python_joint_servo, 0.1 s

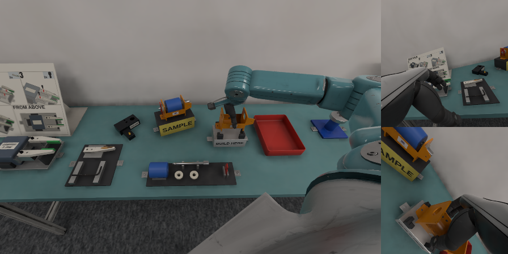R joints 49 72 -57 114 45 -88 66, 413 -427 119, -28 -12 -95, 85 -50 -19, 48, tips 15 12 124, 21 76 125, 4 76 125. L joints 15 68 -15 123 64 -45 38, 461 264 204, 14 -44 -89, -97 11 -21, 74, tips 15 -2 125, 21 -92 126, 4 -91 125. Torso joints 380. Base. Head -33 48. Camera 111 -43 585, 57 -36 -74, -54 -84 0
right.servo_j([0.858, 1.250, -1.000, 1.996, 0.779, -1.536, 1.146])
right.gripper.move(0.048)
right.move_thumb(0.015, 0.012, 0.124)
right.move_index(0.021, 0.076, 0.125)
right.move_middle(0.004, 0.076, 0.125)
left.servo_j([0.260, 1.179, -0.258, 2.143, 1.113, -0.786, 0.656])
left.gripper.move(0.074)
left.move_thumb(0.015, -0.002, 0.125)
left.move_index(0.021, -0.092, 0.126)
left.move_middle(0.004, -0.091, 0.125)
torso.move(0.380)
base.move(0.000, 0.000, 0.000)
head.move(-0.572, 0.833)

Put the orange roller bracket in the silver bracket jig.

right.servo_j([0.846, 1.244, -1.006, 1.988, 0.766, -1.523, 1.152])
right.gripper.move(0.033)
right.move_thumb(0.016, 0.042, 0.118)
right.move_index(0.020, 0.056, 0.121)
right.move_middle(0.004, 0.064, 0.122)
head.move(-0.570, 0.833)
